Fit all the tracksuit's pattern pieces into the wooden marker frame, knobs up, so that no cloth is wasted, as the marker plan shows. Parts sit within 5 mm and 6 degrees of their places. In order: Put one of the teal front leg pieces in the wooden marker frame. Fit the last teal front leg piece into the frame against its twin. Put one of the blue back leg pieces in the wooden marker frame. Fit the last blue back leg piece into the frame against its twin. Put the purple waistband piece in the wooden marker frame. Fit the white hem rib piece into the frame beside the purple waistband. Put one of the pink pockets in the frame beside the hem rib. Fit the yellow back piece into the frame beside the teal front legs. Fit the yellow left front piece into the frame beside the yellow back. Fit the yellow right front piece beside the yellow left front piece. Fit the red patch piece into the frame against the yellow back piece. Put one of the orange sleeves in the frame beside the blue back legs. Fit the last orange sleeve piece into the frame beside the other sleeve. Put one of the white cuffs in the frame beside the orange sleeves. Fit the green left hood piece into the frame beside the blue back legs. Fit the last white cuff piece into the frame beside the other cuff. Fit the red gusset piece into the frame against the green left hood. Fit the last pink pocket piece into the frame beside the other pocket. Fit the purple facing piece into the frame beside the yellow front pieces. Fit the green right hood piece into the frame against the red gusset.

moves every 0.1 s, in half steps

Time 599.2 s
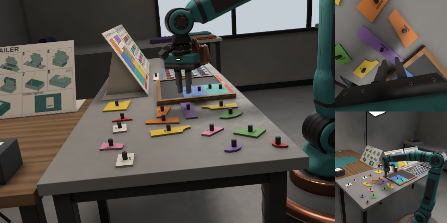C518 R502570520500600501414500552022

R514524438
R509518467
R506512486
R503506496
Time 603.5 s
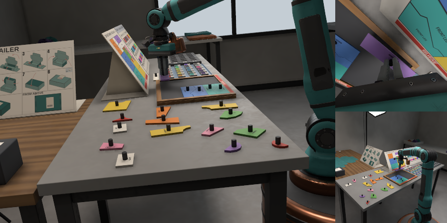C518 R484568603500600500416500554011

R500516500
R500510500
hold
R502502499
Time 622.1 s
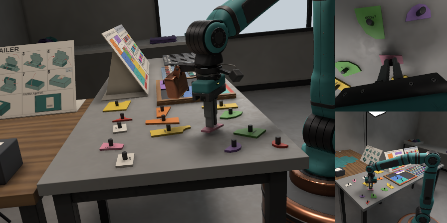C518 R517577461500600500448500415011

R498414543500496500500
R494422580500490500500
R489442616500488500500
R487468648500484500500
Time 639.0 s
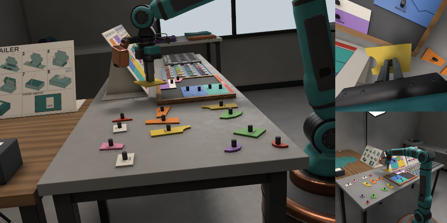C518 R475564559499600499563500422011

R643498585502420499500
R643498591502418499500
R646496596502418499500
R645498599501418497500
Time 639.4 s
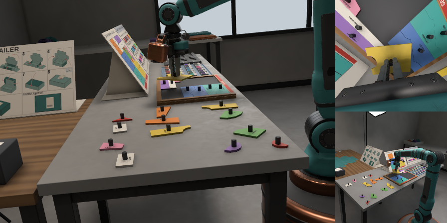C518 R499564575499600500592501461011

R641500599501420497500
R632502594501424497500
R608508577502438499500
R580514557502454499500
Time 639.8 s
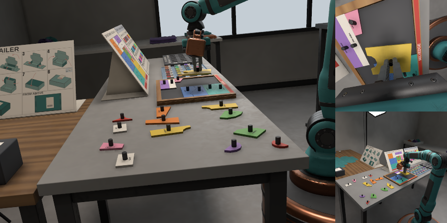C518 R522564591499600499600501505011

R548520535502474499500
R524524517501486497500
R510520506
R503516501
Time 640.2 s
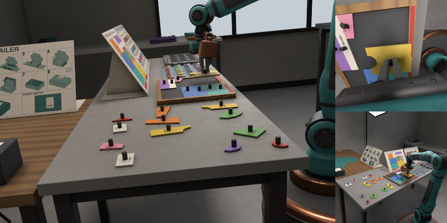C518 R528568595500600500598500518011

R502510499
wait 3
R502498499
hold
hold
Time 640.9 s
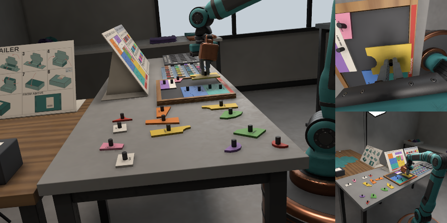C518 R528570595500600500598500518011

R501498497
hold
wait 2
R501508497501500502505
R500516496
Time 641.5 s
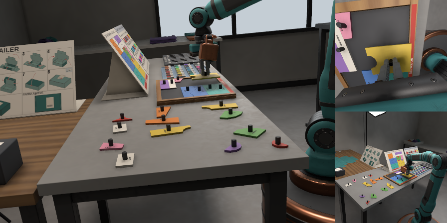C518 R528570595500600500598500518011

R500524496
R501524497
R502522499
R504516498
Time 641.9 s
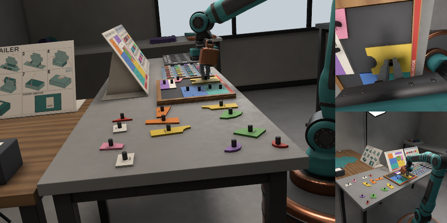C518 R527575595500600500598500518011

R505510496
R506506495
R505504496
R504504498
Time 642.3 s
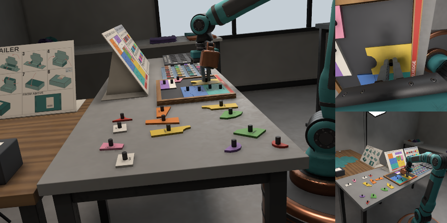C518 R528577594500600500598500518011

hold
hold
hold
R501500497500500500511
hold
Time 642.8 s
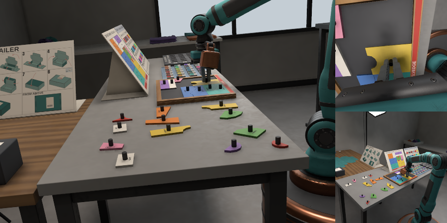C518 R528577594500600500598500518012

hold
R502498499
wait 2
R502486499
R501472497
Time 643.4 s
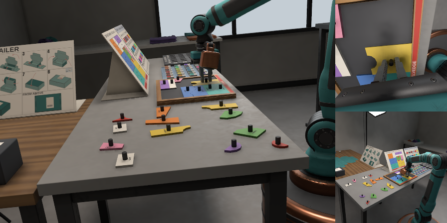C518 R528577594500600500598500518022

R499454489
R493444477
R482450444500498500500
R472462409
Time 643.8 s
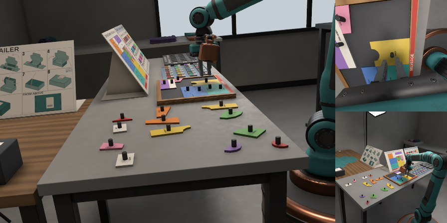C518 R527569590500600500598500518022

R462478374500496500500
R453488352500494500500
R450496340498494501500
R447500335498494501500
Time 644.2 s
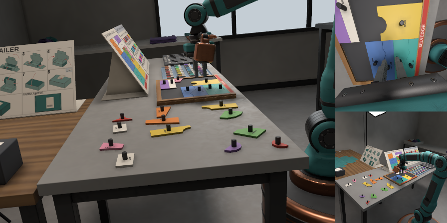C518 R519566567500600501598500520022

R447500335498494501500
R447498335498494501500
R447498335498494501500
R447498335498494501500
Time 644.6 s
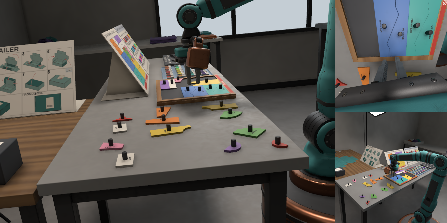C518 R510566539500600501597499524022

R448500332496494502500
R448500332496494502500
R449500334496494502500
R447498335498494501500
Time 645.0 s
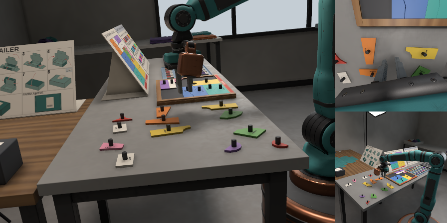C518 R501566510500600501596500527022

R447500335497494499500
R448504336497494499500
R452512348498494501500
R458520365498494501500
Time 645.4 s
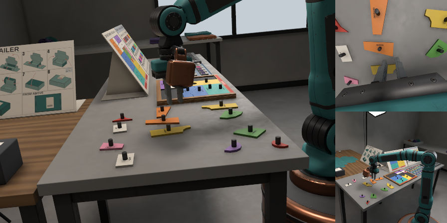C518 R492567482500600501595499530022

R469526398
R479526433
R489524468
R496518487
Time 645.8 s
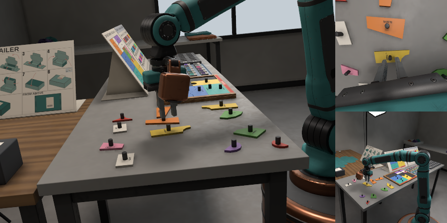C518 R488572468500600501595500532022

R501512497
hold
hold
R501498502
hold
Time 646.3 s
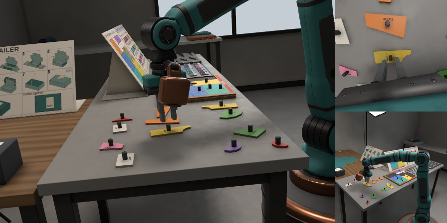C518 R488574468500600500595500532022

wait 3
R502496504
hold
hold
R503496501
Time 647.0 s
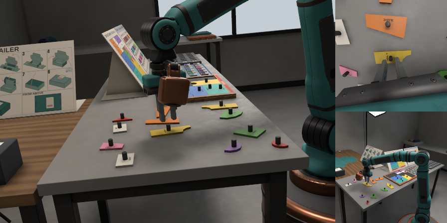C518 R488574468500600500595500532022

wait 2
R502506499
R500518500
R500528500
R500532500
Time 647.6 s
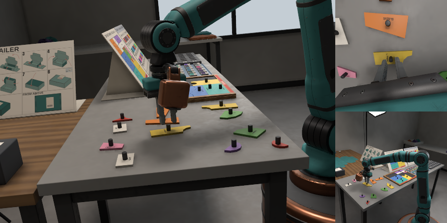C518 R487576468500600500595500532022

R503526501
R503518501
hold
hold
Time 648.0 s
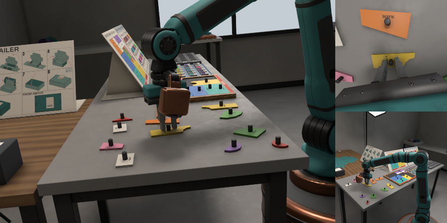C518 R487581468500600500595500532022

hold
R503498501500500500478
hold
hold
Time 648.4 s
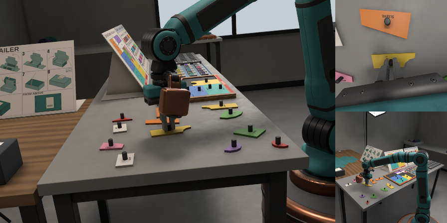C518 R487581468500600500595500532011

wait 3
R501476502
R503454505500502500500
R507428519498510501500
R514414538498524501500
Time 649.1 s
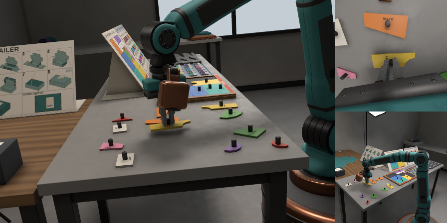C518 R488575468500600500595500530011

R524422573500546500500
R531442607500568500500
R539468637500586500500
R543484650500596500500
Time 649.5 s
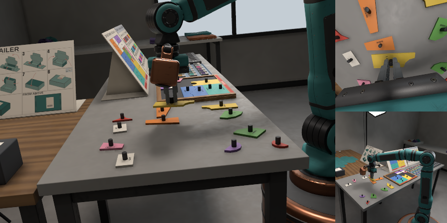C518 R492564484500600499600500495011

R547494657502602499500
R547498659502604499500
R548498661503604501500
R548498661503602501500
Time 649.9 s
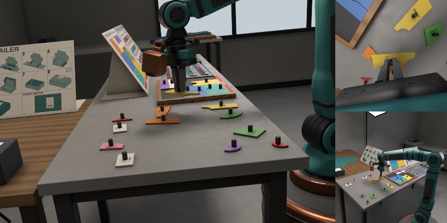C518 R499564511500600499579499438011

R548498661503602501500
R548498661502604499500
R548498661502604499500
R548498661504604498500
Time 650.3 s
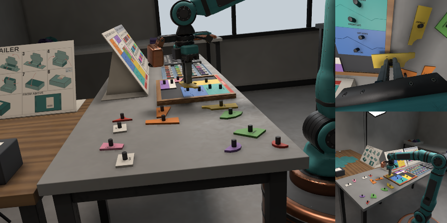C518 R507564539500600498528498404011

R548500661504604498500
R547500659504604498500
R546498660502602499500
R547498662504602498500
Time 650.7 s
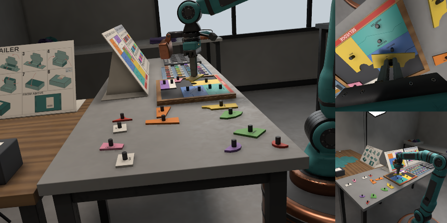C518 R515564566500600498466498406011

R547498662504602498500
R547500659504604498500
R545500654504600498500
R542504644504592498500
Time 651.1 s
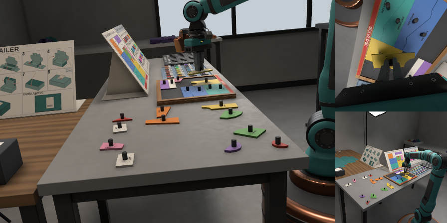C518 R522564593500600499418499443011

R534510617504574498500
R525518585502554499500
R514522549502530499500
R509524523502514499500
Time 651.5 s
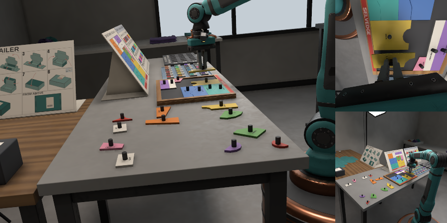C518 R527566610500600499403499476011

R503520505
R502516499
R500510500
R502504499
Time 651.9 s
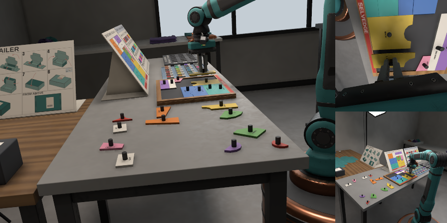C518 R527570611500600500402500478011

hold
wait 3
R501498497
R500498496
hold
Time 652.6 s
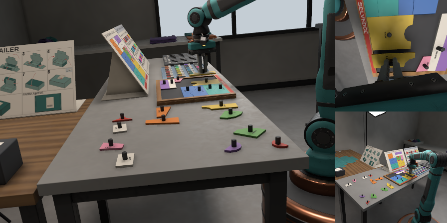C518 R527570611500600500402500478011

R501498497
hold
hold
R504506498500500500505
R505516497
